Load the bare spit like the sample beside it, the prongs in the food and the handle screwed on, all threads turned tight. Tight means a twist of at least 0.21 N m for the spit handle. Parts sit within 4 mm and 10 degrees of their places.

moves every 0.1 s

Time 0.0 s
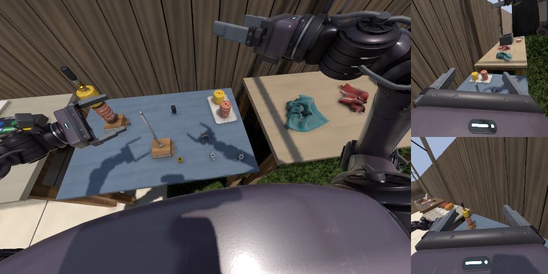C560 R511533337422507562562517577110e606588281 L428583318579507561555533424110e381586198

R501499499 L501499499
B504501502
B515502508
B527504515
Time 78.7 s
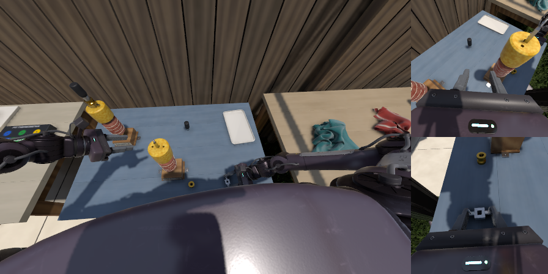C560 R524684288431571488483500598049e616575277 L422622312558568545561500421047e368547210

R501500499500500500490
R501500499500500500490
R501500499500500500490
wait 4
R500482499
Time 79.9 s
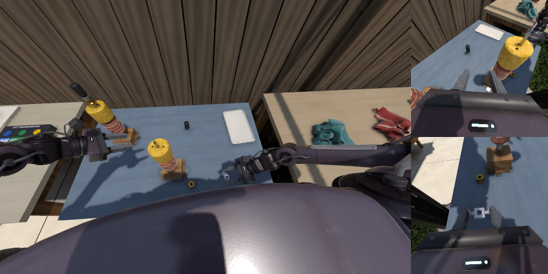C560 R520665290425565485487508599049e620567274 L423619312566559547557502418047e368546210

R474460515484506514500 L504487500510507489500
R472460517483506516500 L503487500509507489500
R471460516483507516500 L504486500509507489500
R471460516483507516500 L505486500510507489500
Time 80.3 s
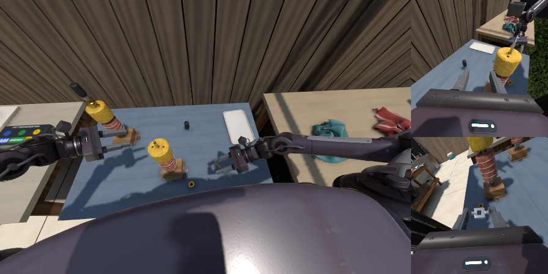C560 R507647297411541479492532595049e619568276 L424613313579540546548505413047e368546209

R473460516483507516500 L505486500510507489500
R473460517483507516500 L506485501510506489500
R473460518482507516500 L507485503509506489500
R473460518482507516500 L508484504509507489500
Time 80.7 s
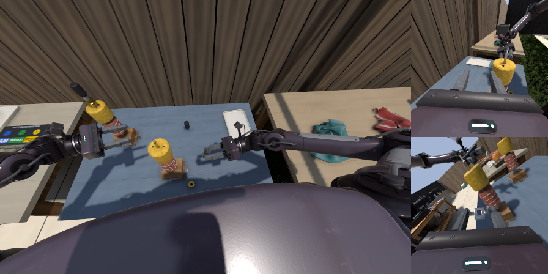C560 R495630305403512481491554583049e616573279 L427607314589519542540511409047e368551212

R474460519483508515500e491515506 L509482506510507489500
R474459519483508515500e490516506 L511482507510507489500
R475459518482507516500 L512481508510507489500
R475461519482507516500 L513481509510506489500
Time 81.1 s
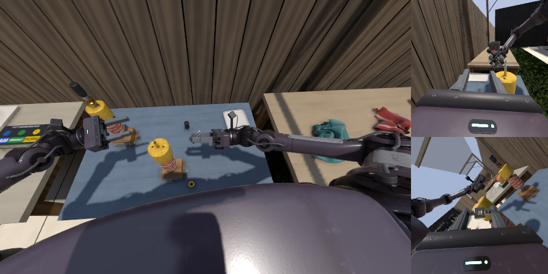C560 R483612314401486492484572567049e612580281 L432599318594498533533519408047e368560217

R476461520483508516500 L514480510509506489500
R476460519483508516500 L515479512509507490500
R476460519482507515500 L516479513510507490500
R476461520482507515500 L516479513510507489500
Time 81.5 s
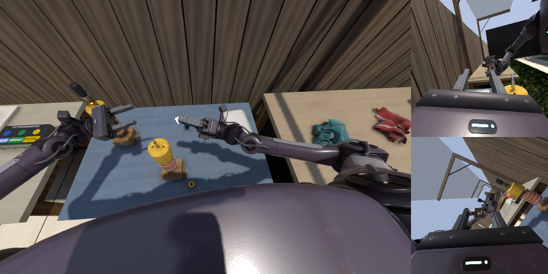C560 R472594323407463510472583548049e604592281 L438590323595479521527528408047e370571225

R476462520482507516500 L516479513509507489500
R477462520482507516500 L516479513509507489500
R478463519483507515500 L515480512509506490500
R483471515487506511500 L512484510508504492500
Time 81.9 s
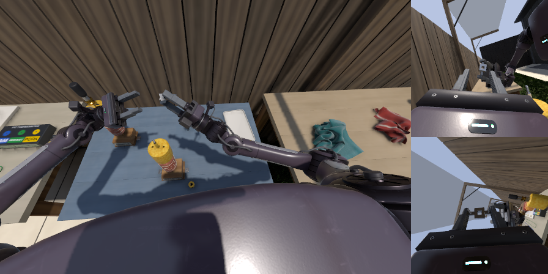C560 R462578332420448531456585530049e590604281 L444582329592462508523537410047e376582237

R488481510491504507500 L509488506505503494500
R494489504495502505500 L506493502503502497500
R498495500 L503497501501501499500
R500498499 L502498500
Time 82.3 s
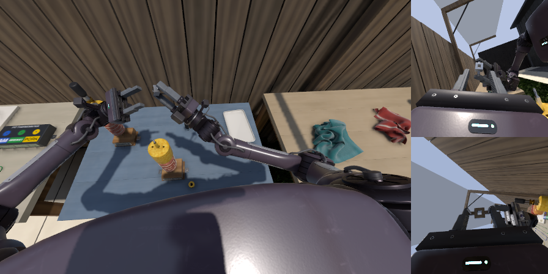C560 R459574334424446536453584525049e584608281 L446579331590457504522539411047e379585241

R501499499500500500500
hold
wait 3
R502499499
R503499499
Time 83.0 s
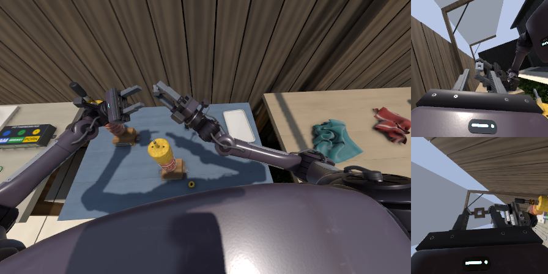C560 R459574334424446536453584525049e584608281 L446579331590457504522539410047e379585241

hold
hold
R501499498
hold
L503498498
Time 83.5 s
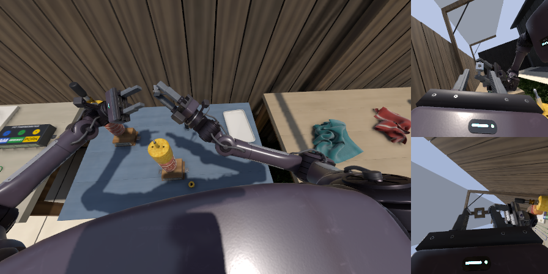C560 R459574334424446536453584525049e584608281 L446579331590457504522539410047e379585241

L513494499
L524489500501500499500
L528487500
L526488500500500500495
